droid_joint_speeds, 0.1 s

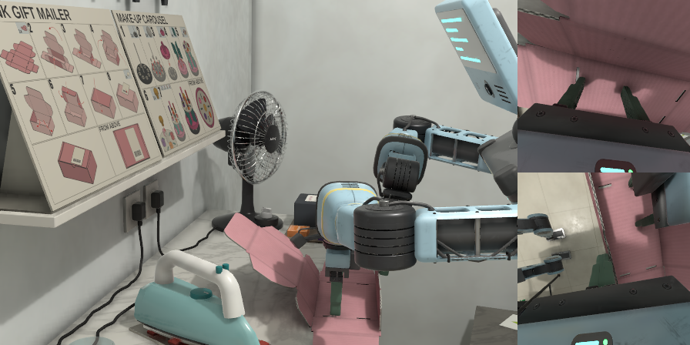R joints 133 36 -99 128 84 -67 1, 414 -59 61, 12 28 -95, 99 3 13, 0. L joints 122 18 -94 95 86 -85 81, 506 34 15, 1 0 -100, 7 -100 0, 66. Torso joints 280. Base. Camera 388 1389 558, 20 -96 -20, -98 -21 1

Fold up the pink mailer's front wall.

[-0.23, 0.09, -0.04, -0.52, 0.37, 0.40, -0.73, 1.00, -0.02, 0.00, -0.01, -0.01, -0.01, 0.01, -0.01, 0.40, 0.008, 0.000, 0.000, 0.00]
